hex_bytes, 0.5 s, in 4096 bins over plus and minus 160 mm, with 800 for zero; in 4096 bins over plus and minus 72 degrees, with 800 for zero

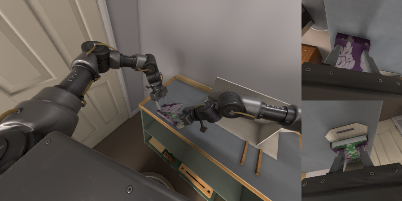R 170 526 342, -43 82 39, -68 0 -74, 38. L 81 514 427, 31 90 -29, 68 0 74, 56. Base. Camera 571, 0 74 68, 100 0 0

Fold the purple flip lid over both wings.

800800800800800800A837BC7FB83E80180C7FF7E1800800800
